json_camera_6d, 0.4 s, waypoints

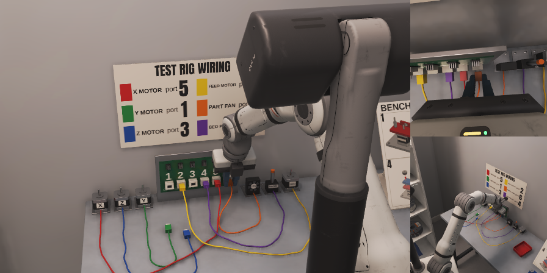R 71 127 1317, -6 68 73, 98 -9 17, 15. Camera 1597, -1 -90 -43
{"arm": {"position": [0.071, 0.127, 1.317], "rotation": [-0.180, -0.725, 0.665, 0.982, -0.091, 0.166], "gripper": 0.015}}

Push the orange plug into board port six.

{"arm": {"position": [0.069, 0.121, 1.331], "rotation": [-0.178, -0.738, 0.651, 0.982, -0.090, 0.167], "gripper": 0.000}}
